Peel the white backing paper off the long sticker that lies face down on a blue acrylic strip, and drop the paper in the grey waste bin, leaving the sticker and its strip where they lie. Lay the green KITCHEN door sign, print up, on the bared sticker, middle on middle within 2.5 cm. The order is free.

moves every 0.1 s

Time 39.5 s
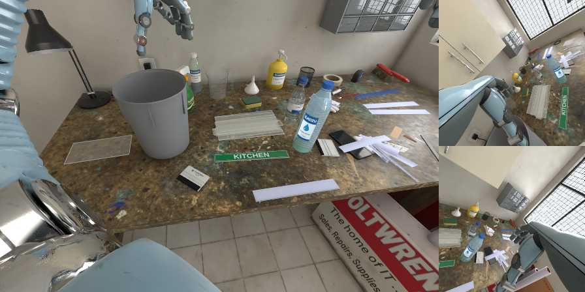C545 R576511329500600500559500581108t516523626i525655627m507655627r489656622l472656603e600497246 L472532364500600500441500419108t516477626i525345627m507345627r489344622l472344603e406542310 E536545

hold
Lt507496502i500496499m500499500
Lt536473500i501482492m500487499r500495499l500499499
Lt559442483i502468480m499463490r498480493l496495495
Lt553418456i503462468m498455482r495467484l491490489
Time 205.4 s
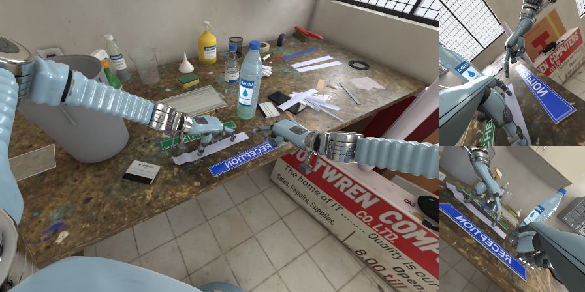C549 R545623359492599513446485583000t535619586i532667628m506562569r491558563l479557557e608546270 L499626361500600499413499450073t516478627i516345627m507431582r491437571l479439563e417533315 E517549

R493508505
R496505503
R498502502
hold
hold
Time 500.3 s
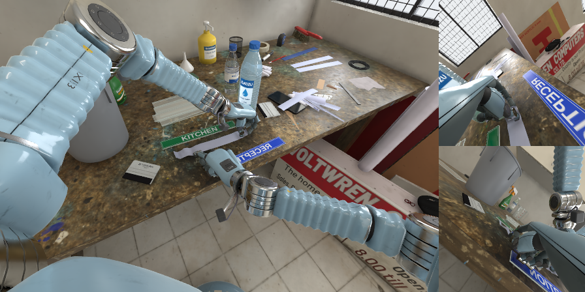C549 R494631337487597521448475582000t535619586i532667627m506562569r491558563l479558557e589584267 L526626378495600497412494452000t516429627i516395627m507431581r490437572l479439562e453529327 E517549

hold
hold
R500501500
hold
R500501500
R500501500 Li499501501
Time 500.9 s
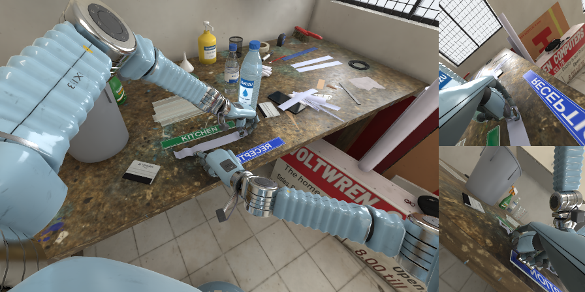C549 R494631337487597521448475582000t535619586i532667627m506562569r491558563l479558557e589584267 L526626378495600497412494452000t516428627i516395627m507431581r490437572l479439562e453529327 E517549

R500502500
hold
hold
hold
hold
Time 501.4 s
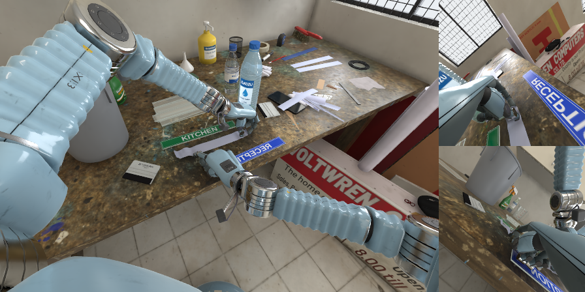C549 R494631337487597522448475582000t535619586i532667627m506562569r491558563l479558557e589585266 L526626378495600497412494452000t516428627i516395628m507431581r490437572l479439562e453528327 E517549

hold
hold
hold
Ri501499499
hold
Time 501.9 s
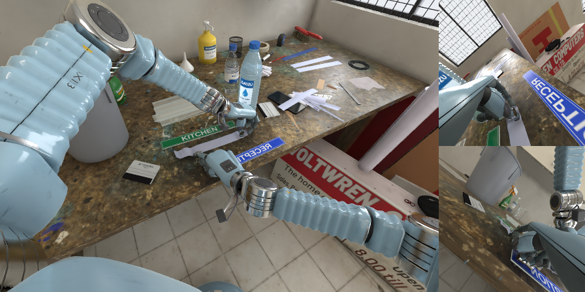C549 R494631337487597521448475582000t535619586i532667627m506562569r491558563l479558557e589585266 L526626378495600497412494452000t516428627i516395628m507431581r490437572l479439562e453528327 E517549

hold
hold
Ri500501501
Li500501500
Ri499500501
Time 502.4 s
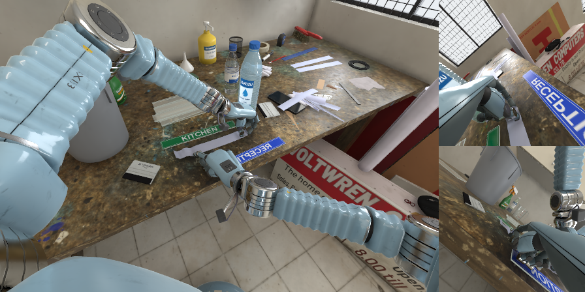C549 R494631337487597521448475582000t535619586i532668627m506562569r491558563l479558557e589585266 L526626378495600497412494452000t516428627i516395628m507431581r490437572l479439562e453528327 E517549

hold
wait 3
L500502499500500498500
Ri500499500 L499502499502500496500i499500500
L499501498503500496500
L499501499502500496500
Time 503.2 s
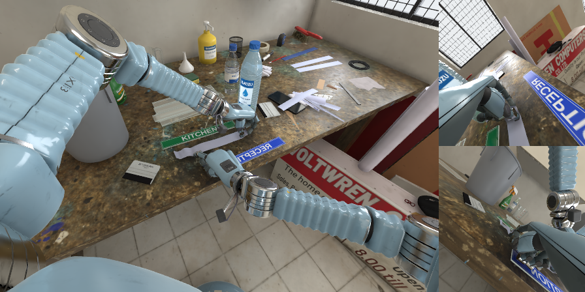C549 R494631337487597521448475582000t535619586i532667627m506562569r491558563l479558557e589585266 L526627377499600499412499452000t516428627i516395627m507431581r490437572l479439562e449532326 E517549

R500500499 L499501499502500495500
L499501499503500495500t500499500
L499502500t500499499i500501500
Lt500499499
hold
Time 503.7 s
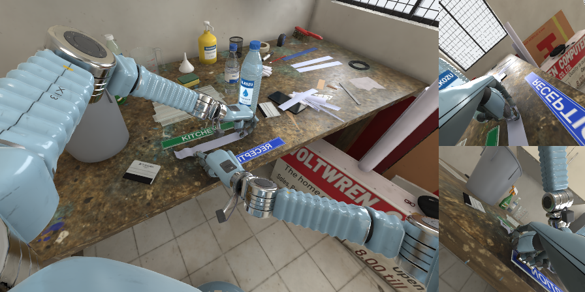C549 R494631337487597522448475582000t535619586i532666627m506562569r491558563l479558557e589585266 L526626378504600502413505452000t516428626i516394628m507431581r490437572l479439562e443538326 E517549

Lt500499500
hold
R499499500i500501500
R496497499 Lt500501500
R494495498 L500502500
R493495498i500499500 Lt499501501
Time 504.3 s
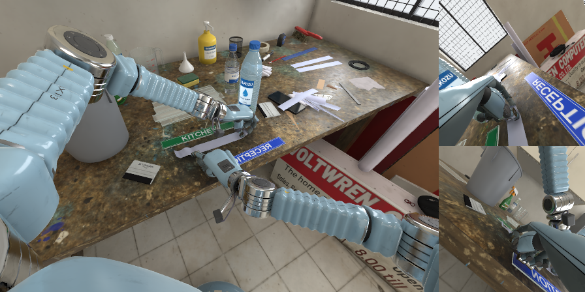C549 R492630337487597521448475582000t535619586i532667627m506562569r491558563l479558557e588585267 L526626377504600502413505452000t516428626i516394628m507431581r490437572l479439562e443537325 E517549

R491495497
R487493494 Lt499501501
R485493493 Lt500502501
R485493493
R488494494
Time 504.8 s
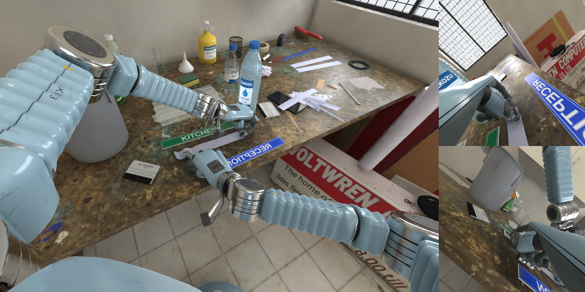C549 R485627333487597521448475582000t535619586i532666627m506562569r491558563l479558557e584586269 L526626378505600502413505452000t516428627i516394628m507431581r490437572l479439562e443537325 E517549

R494497497 Lt499502500
Lt499503500
hold
R500500500
hold
R501500498 Lt499503501
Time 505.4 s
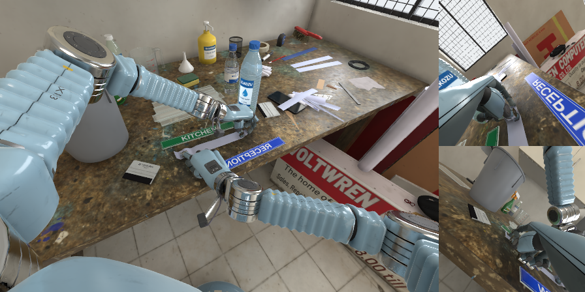C549 R484626333487597521448475582000t535619586i532666627m506562569r491558563l479558557e583587269 L526626377505600502413505452000t516429627i516394628m507431581r490437572l479439562e443538325 E517549

R505499487e508500493
R511497475e515501486 Lt499504501
R518497473e521500482
R522498478e523498482
R515499488
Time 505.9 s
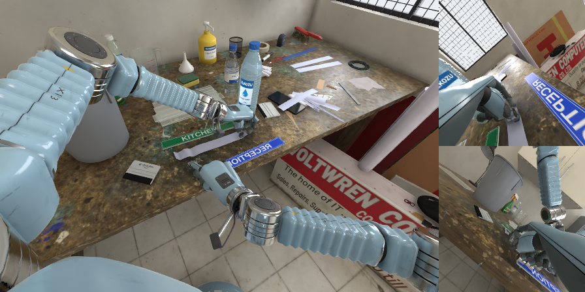C549 R492625322487597522448475582000t535619586i532666627m506562569r491558563l479558557e591587262 L526626378505600502413505452001t515430627i516394628m507431581r490437572l479439562e443538326 E517549

R505500496
R500500500500499500500
Lt500502500
hold
R502500500
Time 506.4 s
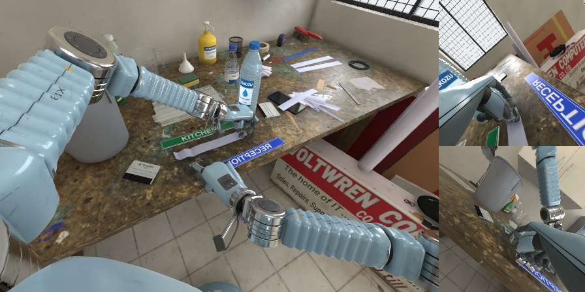C549 R493625321487597522447475581000t535619586i532666627m506562569r491558563l479558557e593586261 L526627378505600502413505452001t515430627i516394628m507431581r490437572l479439562e443538325 E517549

R514499498 Lt500502501
R527498496
R533498498499500500500
R534499501e526479489
R533498505498500499500e524476492
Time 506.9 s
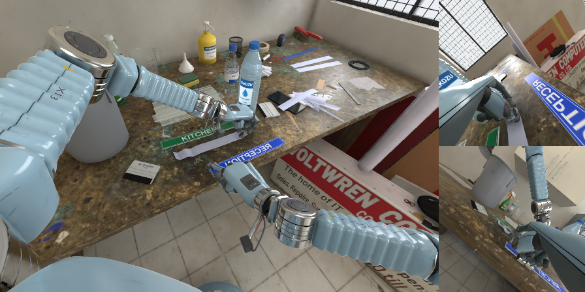C549 R508624321487597521447476581000t535619586i532666627m506562569r491558563l479558557e604580255 L526626378505600502412505452002t516431627i516394628m507431581r490437572l479439562e443538325 E517549

R533498508497500498500e521475494
R533498511497500498500e518474496
R532498513498500498500e516474498
R530498515498500498500e513474500
R530497517497501498500e511474502 Lt500503501
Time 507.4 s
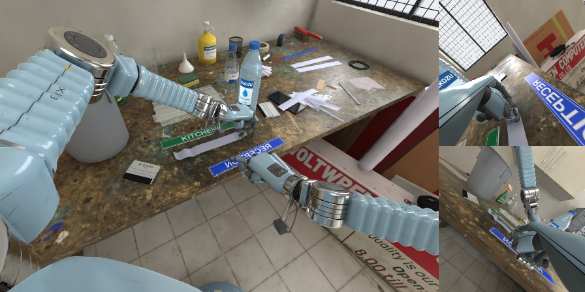C549 R524623327490598517447481582000t535619586i532666627m506562569r491558563l479558557e613566253 L526626378505600502413505452002t516431627i516394628m507431581r490437572l479439562e443538326 E517549

R529497518e509474503
R528497519497500498500e506473507
R526496521495500497500e503466514 Lt500502500
R525495523492501495500e498462521
R524494524491502494500e493456526
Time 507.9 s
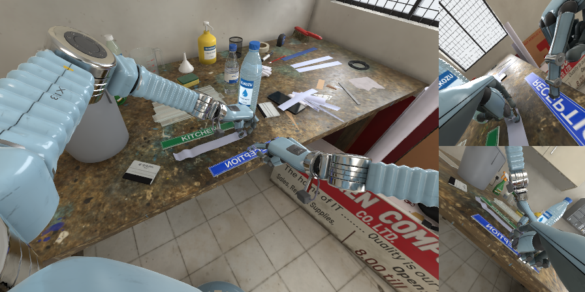C549 R541621338496600506447493584000t535619586i532666627m506562569r491558563l479558557e615549259 L526627378505600502413505452003t516432627i516394628m507431581r490437572l479439562e443538325 E517549

R523494524491502494500 Lt500502500
R523494525491502494500
R523493524491502495500
R519493521492502495500
R516494518493501496500
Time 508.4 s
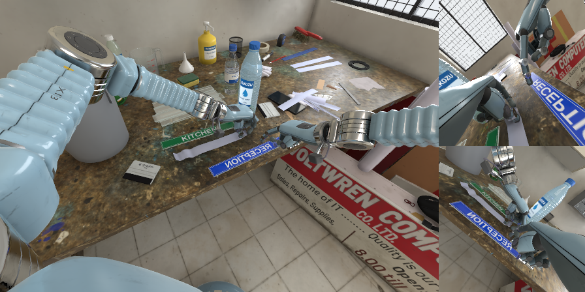C549 R553619350505599490449511586000t535619586i532666627m506562569r491558563l479558557e605523274 L526627378504600502413505452003t516432627i516394628m507431581r490437572l479439562e443538326 E517549

R511497514495501497500
R510496511497502497500
R506498505 Lt499502501
hold
hold
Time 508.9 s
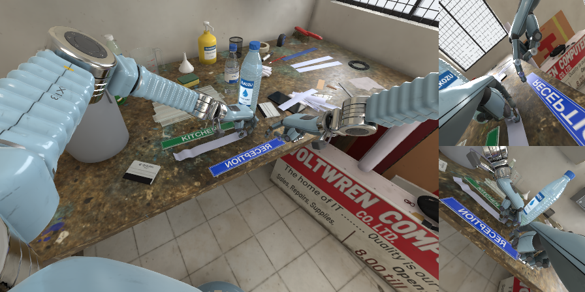C549 R556617354508599487451516586000t535619586i532666627m506562569r491558563l479558557e592511283 L526626378505600502413505452003t515432628i516394628m507431581r490437572l479439562e443538326 E517549

hold
R500500500
hold
hold
hold
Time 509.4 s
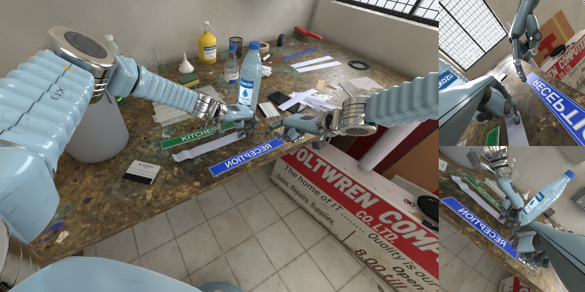C549 R556617354508599487451516586000t535619586i532666627m506562569r491558563l479558557e591511283 L526627378505600502413505452006t515435628i516394628m507430582r490437572l479439562e443538326 E517549

Lt499503500i500501500
Lt500500499
L499502499501501497500t499500499
L498501498504501491500t500494498
L497499498507500486500t500491498
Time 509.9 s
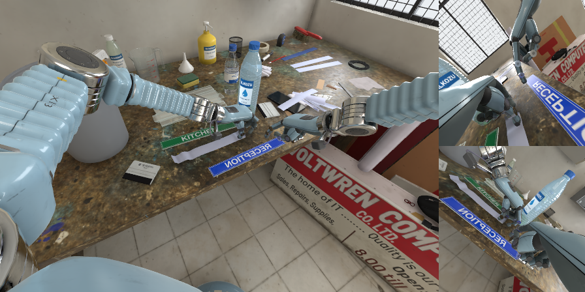C549 R556617353508599486451516586000t535619586i532666627m506562569r491558563l479558557e591511283 L526626377512599506413514453009t516436627i516393628m507429582r490437572l479439562e438543324 E517549

L495499499509499485500t500490497
L494499500508499486500
L494498500507499487500t498500499
L496499500506499490500t498501500
Lt499499501
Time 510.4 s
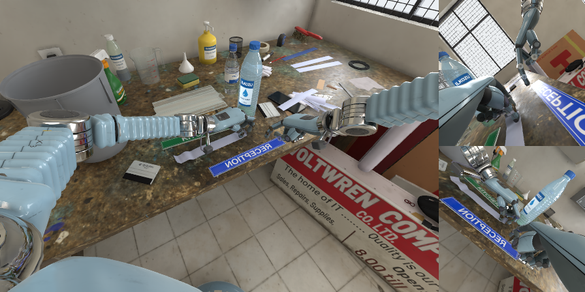C549 R556617353508599486451516586000t535619586i532666627m506562569r491558563l479558557e592511283 L525626377533593517419537455003t516431626i516394628m507430581r490437572l479439562e426566313 E517549

L499499501501500498500t500498501
Lt500499500
Lt499502499
hold
Lt498501499
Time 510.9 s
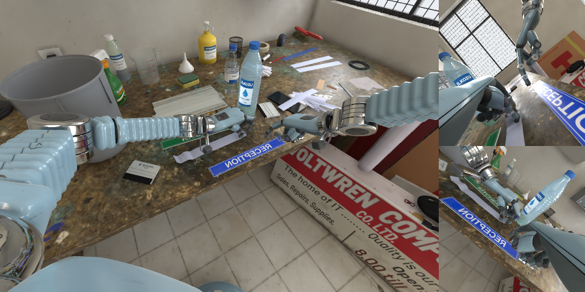C549 R556617353508599486451516586000t535619586i532666627m506562569r491558563l479558557e591511282 L525625377533593518419538455003t516431626i516394628m507431582r490437572l479439562e425567312 E517549

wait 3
L500500499
hold
L500499500t498500500
L499499499t499498500i500504500
L498500499t500497500
L498500499t500496500
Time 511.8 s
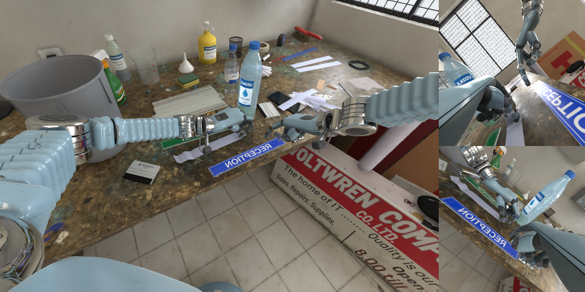C549 R556617353508599486451516586000t535619586i532666627m506562569r491558563l479558557e591511283 L524625377533593518419538455000t516430626i517396628m507431581r490437572l479439562e425567312 E517549

L499500499t500496500
hold
hold
hold
hold
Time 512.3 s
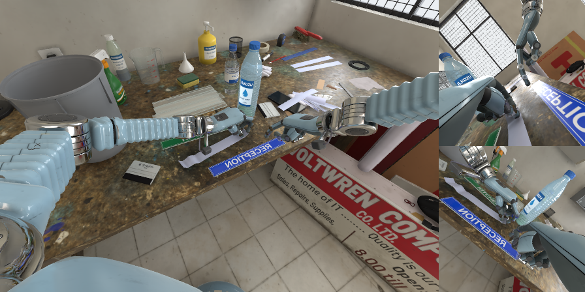C549 R556617353508599486451516586000t535619586i532666627m506562569r491558563l479558557e591511282 L524625377533593518419538455000t518424626i517396628m507432582r490437572l479439562e425567312 E517549

Lt498501500
Lt498499500
Lt498499500
hold
Lt498499500
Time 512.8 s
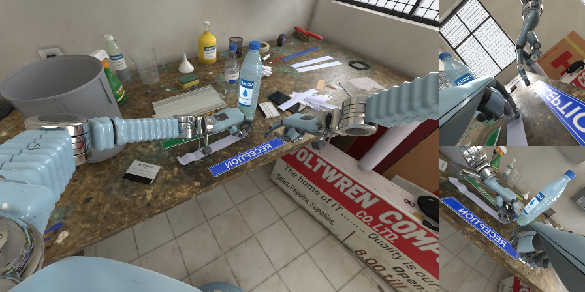C549 R556617353508599486451516586000t535619586i532666627m506562569r491558563l479558557e591511282 L524625377533593518419538455000t517425627i517396628m507431582r490437572l479439562e425567312 E517549

Lt497498500
hold
Lt498500500i500501499
L501501500499500502500t499500500i501506499m500501498r500500498l501500499
L501501500497500506500t500496498i502511497m501501496r500500496l501500496
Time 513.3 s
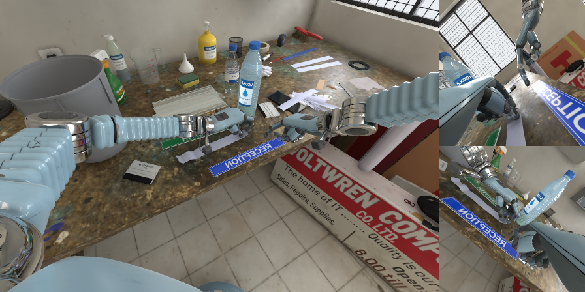C549 R556617353508599486451516586000t535619586i532666627m506562569r491558563l479558557e592511283 L525625377531594516418535455000t517426627i517398627m506430581r491437571l479439562e425566313 E517549

L502502500496501508500t500492497i502514496
L502502501496500508500t500493495i501511497m500501496r500500496l501500496
L501500501497500506500t499494497i500507499m500501496r500500496l501500497
L500499500t498504501i498490503m500501501r500500503l501501504
Lt499502502r499499504l501501504
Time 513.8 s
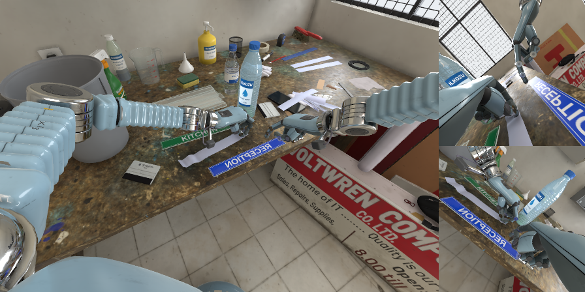C549 R556617353508599486451516586000t535619586i532666627m506562569r491558563l479558557e591511282 L524626377522597512415525454000t517422625i518403626m507430580r491438568l480440560e429556318 E517549

Lt499503502
Lr500499502l500499502
Lt499505501i500501500
Lt499502500i501505499m500502499r500500499l501500499
Lt499496497i501511498m500501496r500501496l501500496
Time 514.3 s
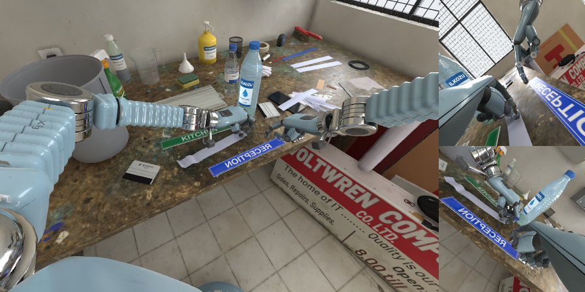C549 R556617353508599486451516586000t535619586i532666627m506562569r491558563l479558557e591511283 L525626377522597512415525454000t517426627i518401627m507430580r491437571l480439562e429556318 E517549

Lm500501496
Lt499496498m500501496r500500496l501500496
Lt499499501i500501501m500501496r500500496l501500497
L502500500498500503500t499502502i499493502m500501500r500500499l501500500
L503501500496500507500i498491501m500499503r499499506l500500503
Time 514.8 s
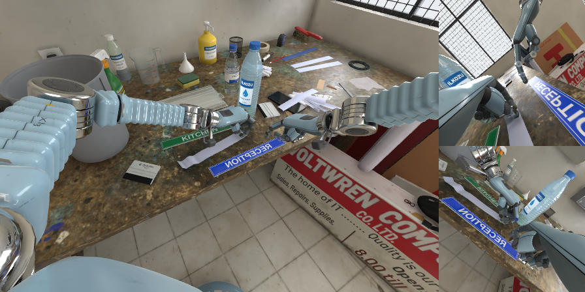C549 R556617353508599486451516586000t535619586i532666627m506562569r491558563l479558557e592511283 L525626377519598510414521453000t517423626i518403627m507430576r491438566l480439557e430554319 E517549

L503502501495500510500t499502501m500500503r499498505l500500503
L502502500494500511500r499499504l500500502
L500502500496500508500i500499500l501500502
Lr500500501l501500502
L499501500l501500502
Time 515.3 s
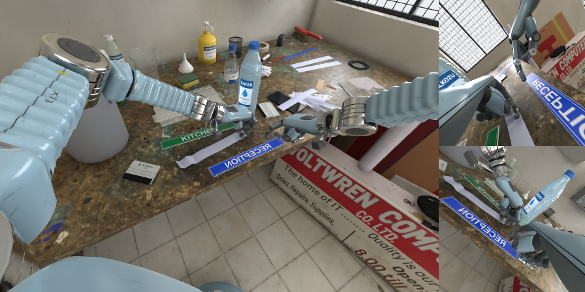C549 R556617353508599486451516586000t535619586i532666627m506562569r491558563l479558557e591511283 L525627377507600503412507452000t517424627i517398627m507429578r490437571l479439561e439540325 E517549

Lt498501500
R500500500
hold
L500500500
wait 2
Lt499499499
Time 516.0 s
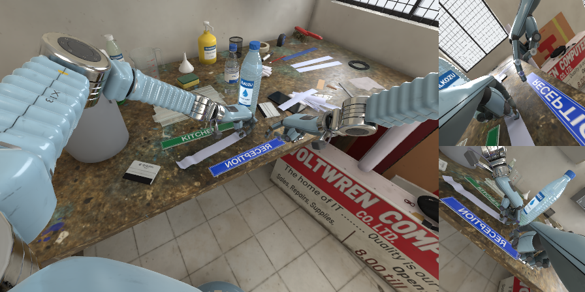C549 R556617353508599486451516586000t535619586i532666627m506562569r491558563l479558557e591511283 L525626377506600503412507452000t516426627i517398627m507429578r490437572l479439562e440539325 E517549

hold
L500500499500500499500
L499500498503500494500m500501502
L498499497507500488500t499499500
L494498499509500485500t500499500
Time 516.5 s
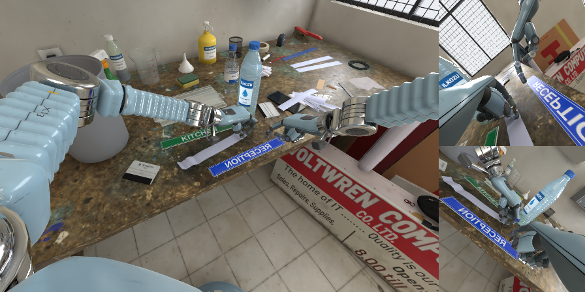C549 R556617353508599486451516586000t535619586i532666627m506562569r491558563l479558557e592511282 L525626376518598509414520453000t516425626i517398627m507430578r490437572l479439562e433548322 E517549

L493499500509500484500
L495499500508499485500
L496499499508499486500t499497500i500503500m500502503
L495501499506499490500t500498499r500500499
L496502499t500493498i501507499m500502499r500500496l501500497
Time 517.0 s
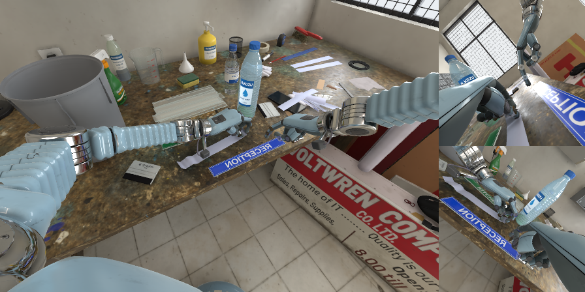C549 R556617353508599486451516586000t535619586i532666627m506562569r491558563l479558557e592511283 L523626376538590521421544457000t517424626i517399627m507430579r491437572l479439562e424572309 E517549

L498502499t500489496i502512497m500502497
R500500500 Lt500491497m500501496r500500496l501500496
Lt499493498m500501496r500500496l501500497
Lt499499500i499495502m500502505r500500503l500500502
L500499500r500500503l501501504
